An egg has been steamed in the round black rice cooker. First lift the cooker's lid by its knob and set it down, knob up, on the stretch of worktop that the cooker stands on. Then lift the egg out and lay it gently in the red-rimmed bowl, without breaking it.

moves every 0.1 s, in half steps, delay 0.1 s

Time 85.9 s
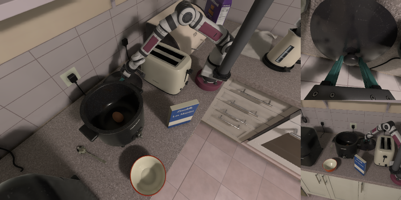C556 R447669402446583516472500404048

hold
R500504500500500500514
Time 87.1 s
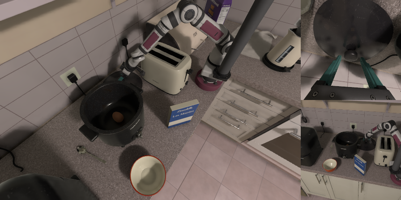C556 R448664401447583515472499404062

R506410453493504493500
R507404447489504491500
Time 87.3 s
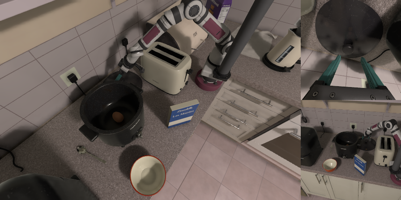C556 R448655397449585515470498405065

R507402445489504491500
R509404441489506491500
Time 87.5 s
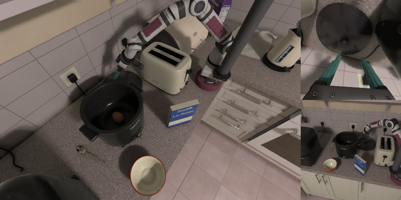C556 R449645391452587512469495405065

R508408435485508489500
R509418423481510488500
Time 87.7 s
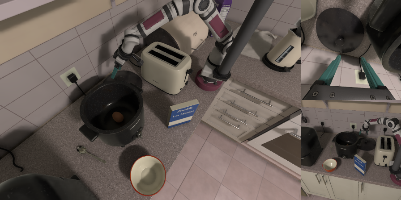C556 R449637387454588510467494406065

R512434411479512486500
R513452400475514486500
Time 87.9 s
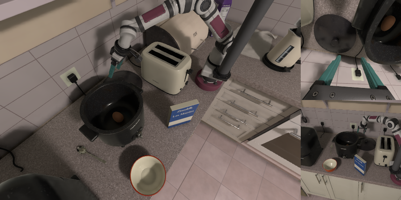C556 R451627377459591505462488408065

R511468399473514486500
R511484401471516488500
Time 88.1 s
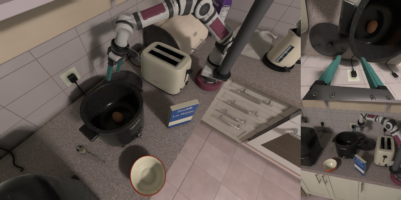C556 R452622366464593498457482412065

R511494401469518489500
R510506401469520489500
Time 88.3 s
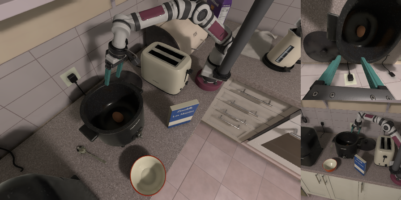C556 R454620356467594491451475416065

R506522405469520489500
R501548416473518488500
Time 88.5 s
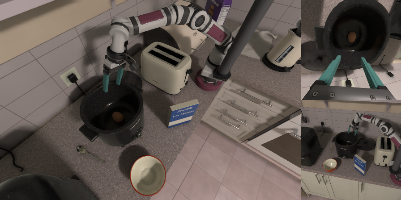C556 R455621345471594483444469423065

R492578434477518490500
R490596455481514490500
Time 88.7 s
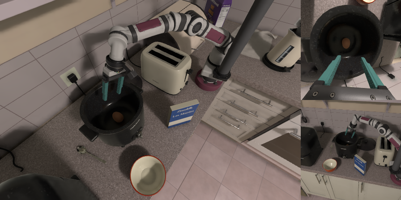C556 R455627337473593476438465430065

R490596475487512491500
R489580487492508495500
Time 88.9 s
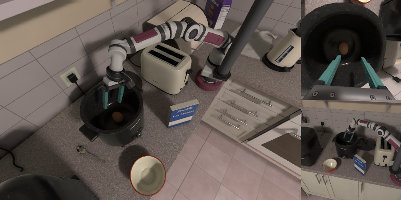C556 R454636333476593472434463435065

R491558493494506497500
R494534495
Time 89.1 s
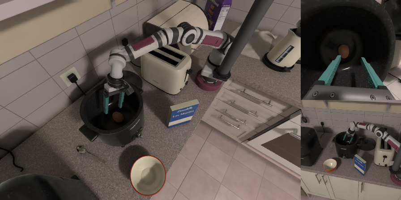C556 R453644332477593470432463437065

hold
hold
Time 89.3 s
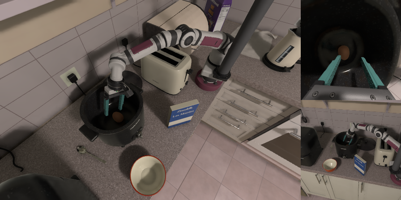C556 R453647331477592470431462438065

hold
R504512502502498498500
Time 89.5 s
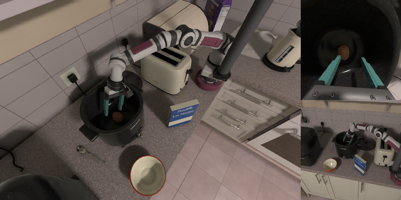C556 R453647331477592470431462438065

R508524503501498494497
R512542503501496492500
